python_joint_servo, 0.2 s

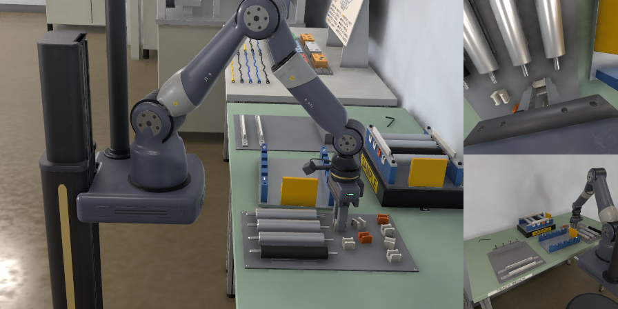R joints 18 47 87 0 45 158, 504 -146 15, 0 0 -100, -7 100 0, 22. Torso joints 523. Base. Camera 181 -1448 756, 4 92 -40, 100 -3 4
arm.servo_j([0.319, 0.819, 1.524, 0.003, 0.794, 2.753])
arm.gripper.move(0.022)
torso.move(0.523)
base.move(0.000, 0.000, 0.000)

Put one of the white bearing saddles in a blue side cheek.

arm.servo_j([0.316, 0.775, 1.519, 0.002, 0.843, 2.752])
arm.gripper.move(0.000)
